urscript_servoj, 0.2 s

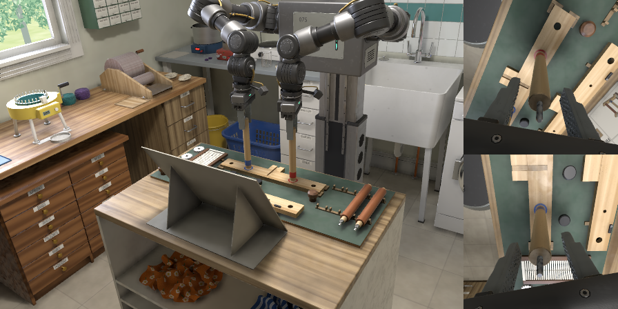R joints 109 10 -118 100 -63 14 -105, 512 -95 215, 0 0 -100, 97 23 0, 52. L joints 107 11 -115 100 -66 13 105, 510 95 215, 0 0 -100, 96 29 0, 52. Torso joints 881. Base. Camera 1664 754 826, -69 -56 -46, -59 80 -8
servoj([1.9004, 0.1744, -2.0608, 1.7437, -1.0982, 0.2489, -1.8276]) # right
rq_move(134) # right
servoj([1.8669, 0.1905, -2.0029, 1.7429, -1.1565, 0.2268, 1.8312]) # left
rq_move(135) # left
set_torso([0.881])
set_base([0.000, 0.000, 0.0000])

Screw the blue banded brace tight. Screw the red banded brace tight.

servoj([1.8971, 0.1754, -2.0622, 1.7454, -1.0945, 0.2442, -1.8331]) # right
servoj([1.8622, 0.1891, -2.0024, 1.7442, -1.1562, 0.2204, 1.8409]) # left
set_base([0.000, 0.000, -0.0001])
